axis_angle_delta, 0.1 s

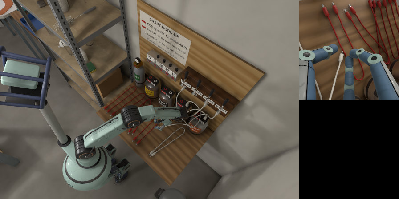R 433 -185 146, -36 48 -80, 78 62 3, 19, tips 0 -34 146, 9 5 147, -8 5 147. Base. Camera 4 -505 1444, 36 33 -87, 68 -74 0

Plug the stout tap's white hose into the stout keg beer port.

position: -0.3 -1.8 -2.3; rotation: -0.09 -0.23 0.97 13.9; gripper: 1.9; thumb: 0.0 0.0 0.0; index: 0.0 -0.1 0.0; middle: 0.0 0.0 0.0
base: 0.0 0.0 0.0
